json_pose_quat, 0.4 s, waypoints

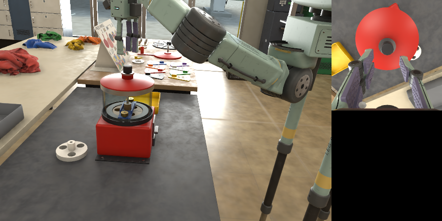R 717 -87 362, 0 0 -100, 50 87 0, 46. Base. Camera 568 794 554, 1 -91 -42, -100 -4 6
{"arm": {"position": [0.717, -0.087, 0.362], "rotation": [0.002, -0.256, -0.967, 0.000], "gripper": 0.046}, "base": [0.000, 0.000, 0.000]}

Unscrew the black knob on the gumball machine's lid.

{"arm": {"position": [0.712, -0.082, 0.308], "rotation": [0.000, -0.255, -0.967, -0.002]}}
